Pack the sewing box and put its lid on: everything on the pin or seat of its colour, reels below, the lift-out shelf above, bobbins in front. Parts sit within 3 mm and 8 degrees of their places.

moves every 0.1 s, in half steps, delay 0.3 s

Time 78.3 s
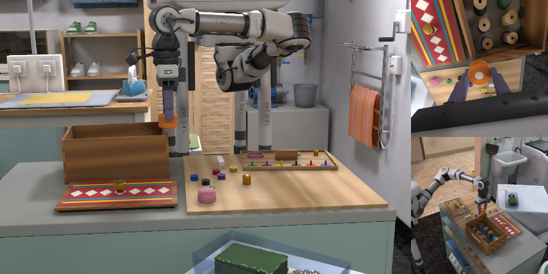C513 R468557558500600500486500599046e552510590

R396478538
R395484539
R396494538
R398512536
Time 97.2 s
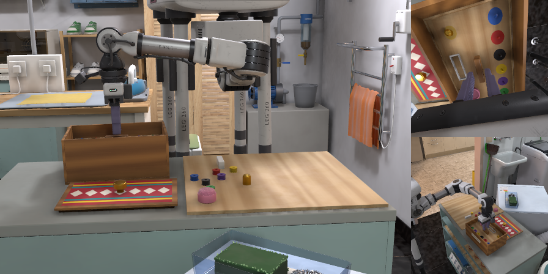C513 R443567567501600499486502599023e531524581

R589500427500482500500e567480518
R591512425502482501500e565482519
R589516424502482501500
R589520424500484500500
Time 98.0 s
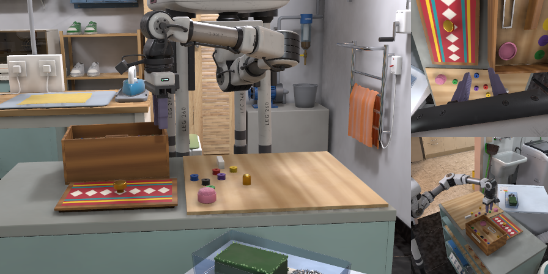C513 R480564537500600500464500593036e553521586

R579552433500486500500
R568566442500492500500
R544572464
R521564481498498499500
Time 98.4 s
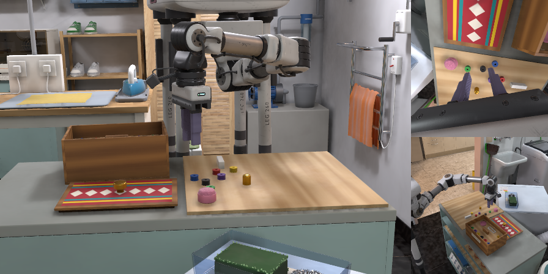C513 R497573522500600501454499589036e559526587

R505538494
R500514500
hold
hold
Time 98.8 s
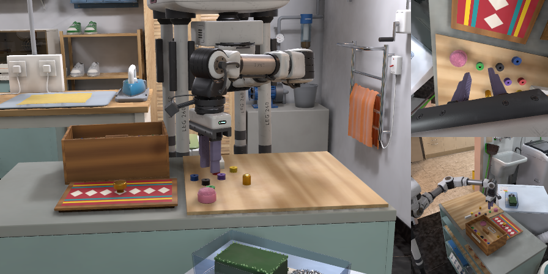C513 R502584519500600501453500588036e561533587

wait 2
R502510501
R503524505
R505534504
R502536501
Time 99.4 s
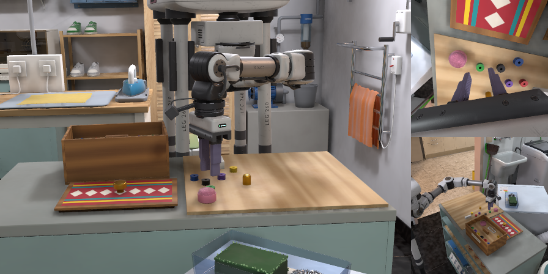C513 R501584519500600500453500588036e561533587

R500532500
R500526500
R500516500
R500510500500500500463
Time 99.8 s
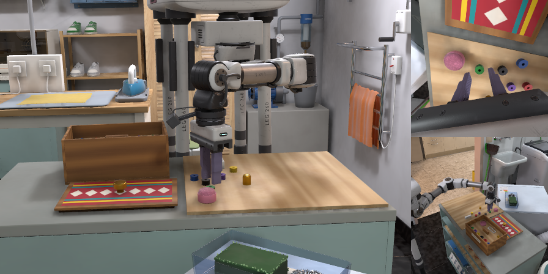C513 R502591519501600500453500588036e562536587

R500506500
R500504500
hold
hold
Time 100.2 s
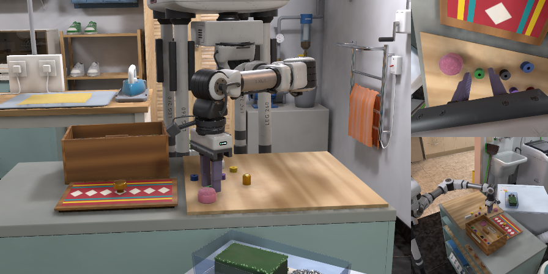C513 R502594519501600500453500588036e562537587

hold
hold
hold
hold
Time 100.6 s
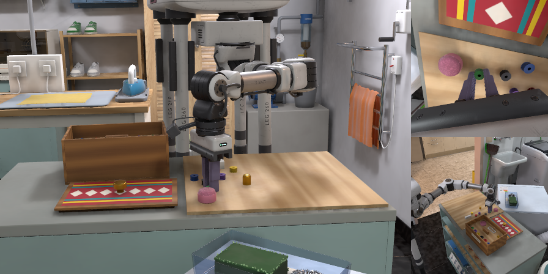C513 R502595519501600500453500588018e562538587

R494472513
R484446528
R470432553500506500500
R457438574500512500500
R450442586500516500500
R448446588502516501500
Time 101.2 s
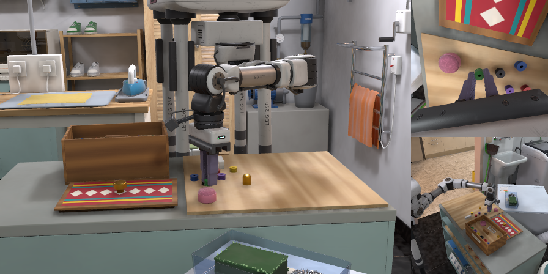C513 R500587523500600500453500588018e564533588

R447448589503516500500e499480504
R446450591503514500500
R446450591501514498500
R447450592500514500500
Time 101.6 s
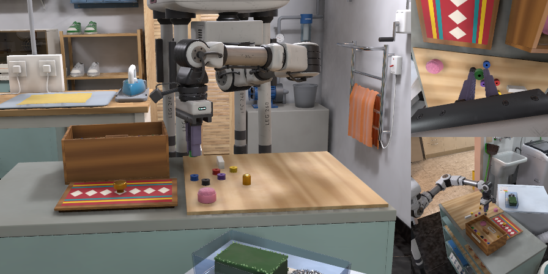C513 R488574543500600499465501593018e565527590

R446454593502516501500
R445456592503516500500
R443464594503518500500
R445478592500518500500
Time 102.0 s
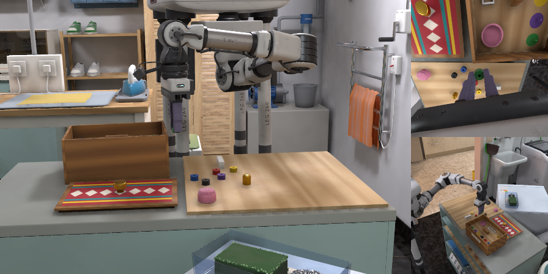C513 R477564562500600499474501597018e562521590

R453518579500512500500
R465554559
R481572531
R494564510
